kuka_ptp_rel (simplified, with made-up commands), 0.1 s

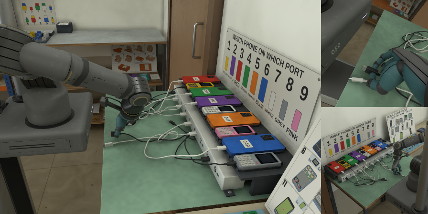R joints 94 60 75 130 140 -65 119, 265 -58 23, -40 -15 -91, 14 96 -23, 0, tips 14 30 90, 17 46 92, 6 37 53. Torso joints 564. Base. Camera 297 -776 502, 14 88 -46, 99 -15 1

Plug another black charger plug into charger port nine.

PTP_REL {A1 -0.83, A2 -0.47, A3 0.06, A4 -0.03, A5 -0.67, A6 -0.67, A7 -0.47}
